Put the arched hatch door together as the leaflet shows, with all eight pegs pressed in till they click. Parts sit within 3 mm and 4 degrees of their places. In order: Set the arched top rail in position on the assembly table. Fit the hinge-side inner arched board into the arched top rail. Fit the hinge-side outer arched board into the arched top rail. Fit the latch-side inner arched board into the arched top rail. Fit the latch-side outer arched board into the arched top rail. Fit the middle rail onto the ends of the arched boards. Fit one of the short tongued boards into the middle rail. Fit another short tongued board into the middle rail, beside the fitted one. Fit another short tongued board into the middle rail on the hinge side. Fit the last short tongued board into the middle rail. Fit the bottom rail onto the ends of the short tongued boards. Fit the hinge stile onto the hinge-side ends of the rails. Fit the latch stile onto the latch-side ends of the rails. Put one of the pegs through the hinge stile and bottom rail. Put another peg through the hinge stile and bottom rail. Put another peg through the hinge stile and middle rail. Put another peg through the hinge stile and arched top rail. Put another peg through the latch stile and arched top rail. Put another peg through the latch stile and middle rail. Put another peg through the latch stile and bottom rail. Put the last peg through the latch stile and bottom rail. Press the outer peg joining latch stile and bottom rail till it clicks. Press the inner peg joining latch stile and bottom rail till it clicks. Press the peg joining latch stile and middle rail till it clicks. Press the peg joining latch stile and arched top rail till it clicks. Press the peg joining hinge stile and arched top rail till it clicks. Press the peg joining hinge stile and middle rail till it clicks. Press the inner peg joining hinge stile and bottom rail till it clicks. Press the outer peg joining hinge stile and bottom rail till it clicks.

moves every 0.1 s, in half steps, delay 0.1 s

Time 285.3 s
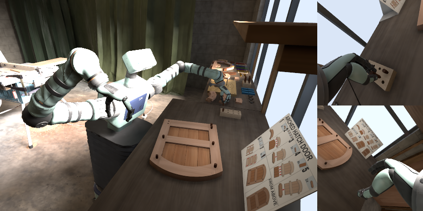C526 R469576382500600500596500471059t512503604i518575605m503575605e392581393 L622635550500600501429500571004t513471604i521454606m506453606e544586604

L424478399500542500500
L418488392500546500500
L418496392499546502500
L418498392499546502500
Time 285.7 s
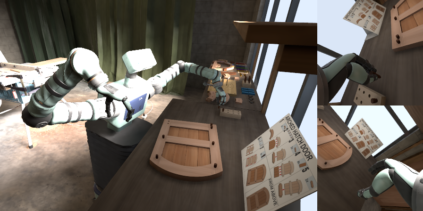C526 R469576382500600500596500471059t512503604i518575605m503575605e392581393 L606632528501600501455499589004t513471604i521454606m506453606e545585603

L416500392497546501500e535494459
L418502392497544501500
L421510396499542502500
L426520404499540502500
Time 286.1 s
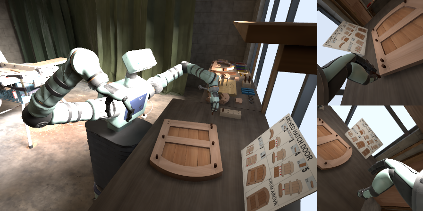C526 R469576382500600500596500471059t512503604i518575605m503575605e392581393 L589632505501600501487500599004t513471604i521454606m506453606e552584595

L446520433497530501500
L469514465498516499500
L486508487500506500500
hold
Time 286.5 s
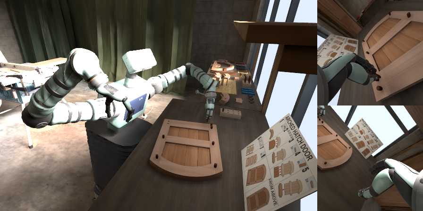C526 R469576382500600500596500471059t512503604i518575605m503575605e392581393 L579637492501600501505499600004t513471604i521454606m506453606e559585585

hold
hold
hold
B495505500
B487514500
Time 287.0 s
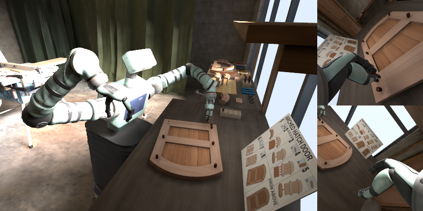C526 R469576382500600500596500471059t512503604i518575605m503575605e392581393 L579637492500600501505499600004t513471604i521454606m506453606e560585584

B478523500
B470531501
B463537501
B459542500
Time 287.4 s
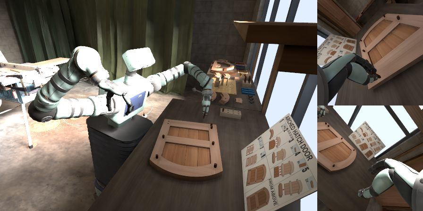C526 R466576398500600500596500472059t512503604i518575605m503575605e390581405 L576637508501600501505499600004t513471604i521454606m506453606e557585598

B458544500
B458544501
B460541501
B465536500
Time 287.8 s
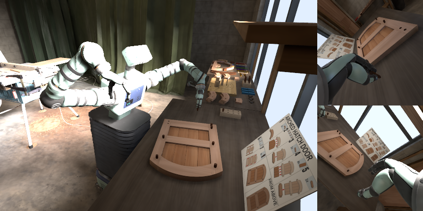C526 R461576424500600500596500472059t512503604i518575605m503575605e386581431 L571637534500600500505500600004t513471604i521454606m506453606e552585623

B471530500
L498498495500502500500 B479522500
B488513500
hold
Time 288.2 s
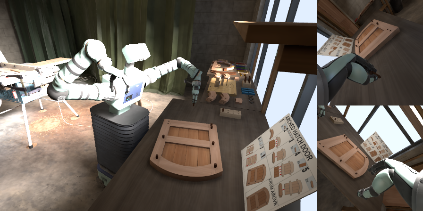C526 R458575442500600500596500472059t512503604i518575605m503575605e382581450 L568637552500600500506500600004t513471604i521454606m506453606e549586642

hold
L498496495
hold
hold
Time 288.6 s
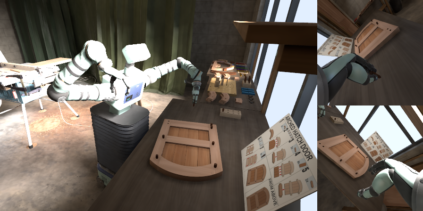C526 R459576440500600500596500472059t512503604i518575605m503575605e382581451 L568637550500600500506500600004t513471604i521454606m506453606e549586643

hold
hold
hold
hold
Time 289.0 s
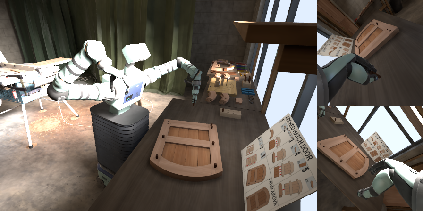C526 R458576441500600500596500472059t512503604i518575605m503575605e382581451 L568637551500600500506500600004t513471604i521454606m506453606e549586643

hold
L482494486500508500500
L462492466500520500500
L437492440500534500500
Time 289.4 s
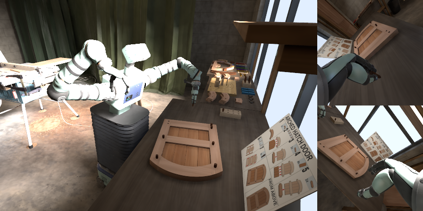C526 R458576441500600500596500472059t512503604i518575605m503575605e382581451 L565636548500600500510500599004t513471604i521454606m506453606e549586642

L418492418500544500500
L407494407500550500500e533504403
L406496406499552502500e527504388
L406498406497552501500
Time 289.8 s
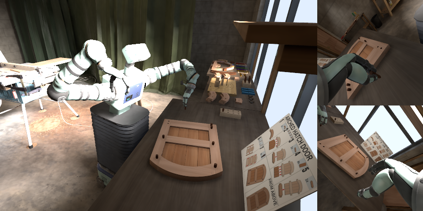C526 R458576441500600500596500472059t512503604i518575605m503575605e382581451 L548636530501600501543499590004t513471604i521454606m506453606e556586626

L405500408498550499500
L407508409500550500500
L413516414499548502500e488524373
L432520436497536501500e484524401
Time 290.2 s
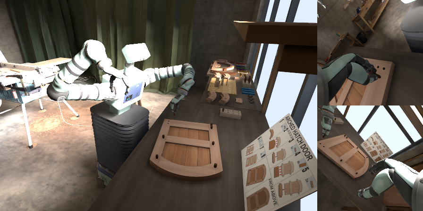C526 R458576441500600500596500472059t512503604i518575605m503575605e382581451 L527637510500600501574499567004t513471604i521454606m506453606e558589598

L456516461497522501500
L479508484497510501500
L496502498498502499500t502489497i497508497m499507496
hold
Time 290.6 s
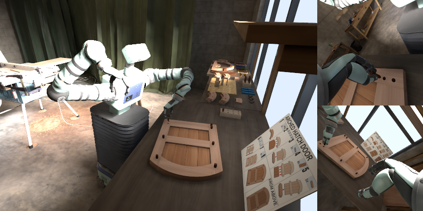C526 R458576441500600500596500472059t512503604i518575605m503575605e382581451 L519641502500600500583500555004t513471604i521454606m505453606e555593584

hold
hold
hold
L498496504
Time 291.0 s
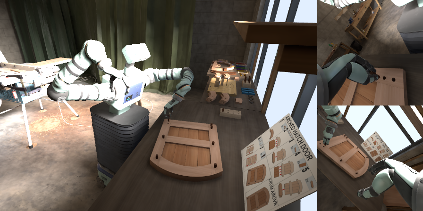C526 R458576441500600500596500472059t512503604i518575605m503575605e382581451 L519641502500600500583500555005t514471605i519454606m505454604e555593583

L499496506
Lt500488496m500505498
hold
hold
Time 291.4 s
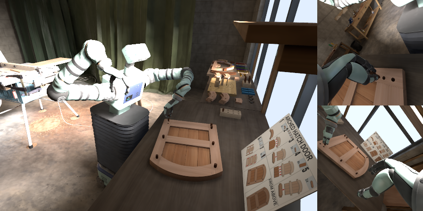C526 R458576441500600500596500472059t512503604i518575605m503575605e382581451 L519641502500600500583500555005t514471605i519454606m505454605e555593584

L498504504504500502500
L498510506506500501500
L498512506509500500500
L498512504509500500500
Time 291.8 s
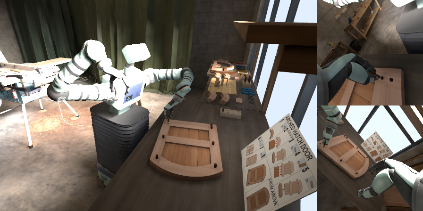C526 R458576441500600500596500472059t512503604i518575605m503575605e382581451 L519642502500600503583498555005t514471605i519454606m505454605e555593583

L500514504
L498516504502500501500
L498520504
L499524502t499488496i499507497
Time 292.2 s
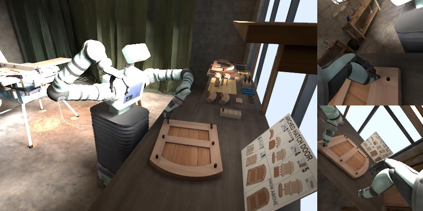C526 R458576441500600500596500472059t512503604i518575605m503575605e382581451 L519646503499600507583497555005t514471605i519454606m505454605e555595581

L499520502
L500512504
L500504504
Lt499491497i499505498m500504498
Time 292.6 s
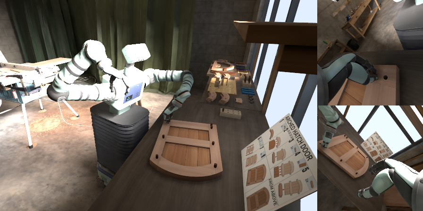C526 R458576441500600500596500472059t512503604i518575605m503575605e382581451 L519651503499600507583497555004t513471605i520454605m505454605e555598581

Lt500497499i500502499m500501499
Lt500501500i500499500m500499500
Lt500501500i500498500m500499500
Lt500502500i499498500m500498500
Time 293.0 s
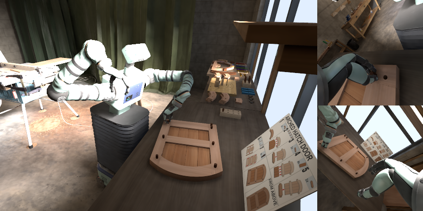C526 R458576441500600500596500472059t512503604i518575605m503575605e382581451 L519651503499600507583497555007t513473605i521453605m505453605e555598581

Lt500502500i499498500m500498500
Lt500505500i500493500m500494500
Lt500506500i500491500m500492500
L499498502t500503500i500493500
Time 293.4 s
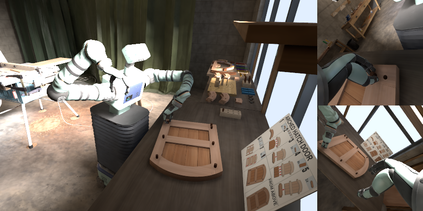C526 R458576441500600500596500472059t512503604i518575605m503575605e382581451 L519651503499600507583497555015t513476605i520448605m505448605e555598581

hold
Lm501499500
hold
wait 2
L500474504t500502500i500498500m500498500
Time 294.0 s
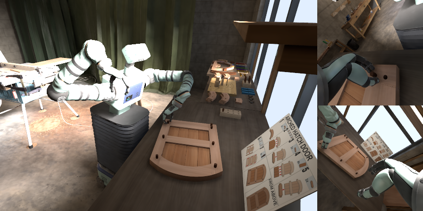C526 R458576441500600500596500472059t512503604i518575605m503575605e382581451 L519651503499600507583497555022t513478605i520443605m506443605e555598581

L508452508500496500500
L536444518498482499500e506464535
L569446532498466499500e512462562
L597460547497450501500e515472585
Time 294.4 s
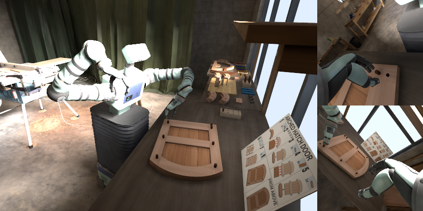C526 R458576440500600500596500472059t512503604i518575605m503575605e382581451 L524642505499600506578497563026t513480605i520441605m506442605e555593585

L614476554497442501500e512480593
L622488555498438499500
L622496555499438497500
L620498555499438497500
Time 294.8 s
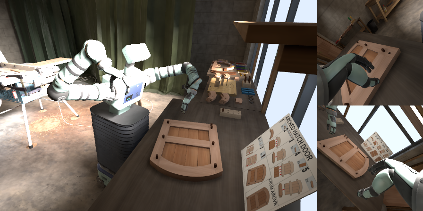C526 R458576441500600500596500472059t512503604i518575605m503575605e382581451 L550638516496600504543498590026t513480605i520441605m506441605e558588605

L620498555499438497500
L620496555499438497500e493492545
L622496555500438496500e493488532
L622498555500438496500e493490521
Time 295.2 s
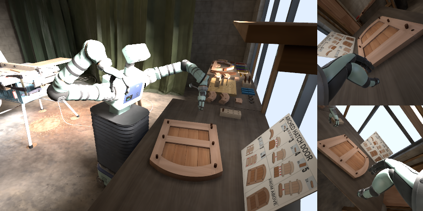C526 R458576441500600500596500472059t512503604i518575605m503575605e382581451 L577638527496600501497499600026t513480605i520441605m506441605e557586619

L620498555500438496500
L621498553500438496500
L619502552500438496500
L612508549502442496500
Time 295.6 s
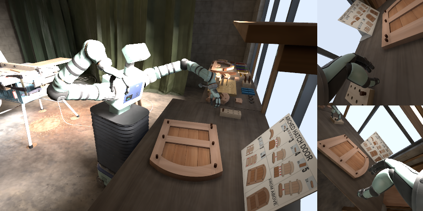C526 R458576441500600500596500472059t512503604i518575605m503575605e382581451 L604638539498600499451499587026t513480605i520441605m506441605e556585622

L597512542502448496500
L562508527502466496500e506504470
L528504512502484496500e502500481
L507500503
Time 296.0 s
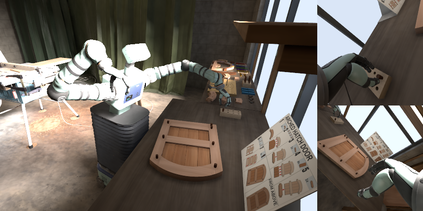C526 R459576441500600500596500472059t512503604i518575605m503575605e382581451 L622640547499600500426499568026t513480605i520441605m506441605e557586618

hold
hold
hold
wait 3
L496496500
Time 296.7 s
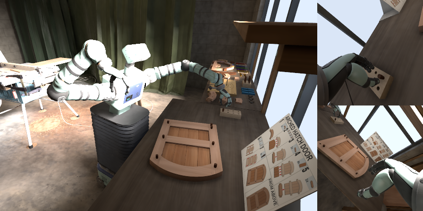C526 R458576441500600500596500472059t512503604i518575605m503575605e382581451 L623641546500600500426500567026t513480605i520441605m506441605e557586618

hold
hold
hold
L497510501500498500500
L496524500
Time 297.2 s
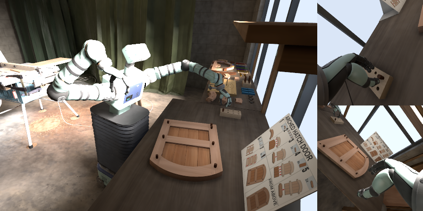C526 R458576441500600500596500472059t512503604i518575605m503575605e382581451 L622641546500600500426500567026t513480605i520441605m506441605e557586618

L496536500
L497538501
L497524501
L497506501t500495500i500503500m500502500
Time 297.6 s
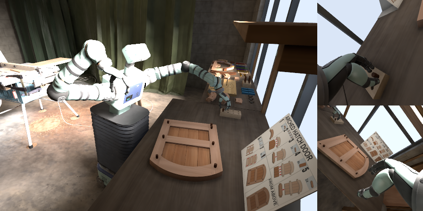C526 R458576441500600500596500472059t512503604i518575605m503575605e382581451 L622648546500600500425500566026t513480605i520441605m506441605e558589617

Lt500493500i500505500m500505500
Li500505500
Lt500494500i500506500m500505500
Lt500494500i500506500m500505500
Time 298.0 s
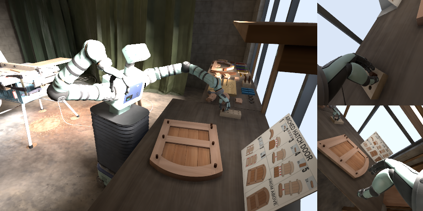C526 R458576441500600500596500472059t512503604i518575605m503575605e382581451 L622649546500600500425500566017t513475605i520445606m506445605e558589617

Lt500494500i500506500m500505500
Lt500494500i500506500m500505500
Lt500499500i500506500m499500500
Lt500498499i500505500m500502500
